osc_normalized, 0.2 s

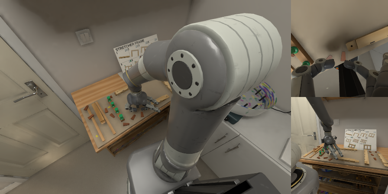R 395 32 68, -1 -4 -100, -25 -97 4, 24, tips 0 -25 158, 30 124 157, 0 22 160, -30 124 157. Camera 11 130 692, 59 -22 -78, -35 -94 0

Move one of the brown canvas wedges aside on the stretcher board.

[-0.030, 0.104, -0.055, -0.007, -0.004, -0.333, 0.69, 0.000, 0.000, 0.000, 0.000, 0.000, 0.000, 0.000, 0.000, 0.000, 0.000, 0.000, 0.000]
